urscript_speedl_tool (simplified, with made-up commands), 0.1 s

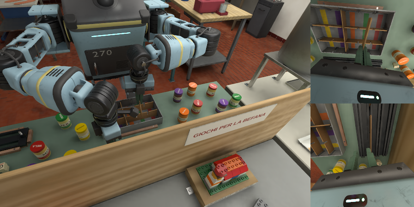R -125 524 320, -1 100 1, 48 1 -88, 25. L -40 511 510, 0 100 0, 98 0 20, 1. Base. Camera 631, 4 72 70, 100 -6 0

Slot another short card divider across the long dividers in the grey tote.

right: speedl(in_tool([0.025, 0.103, 0.039, 0.03, -0.01, 0.43]), a=5)
right: rq_move(196)
left: speedl(in_tool([0.052, -0.053, 0.030, -0.01, 0.01, -0.51]), a=5)
left: rq_move(255)
set_base([0.000, 0.000, 0.00])
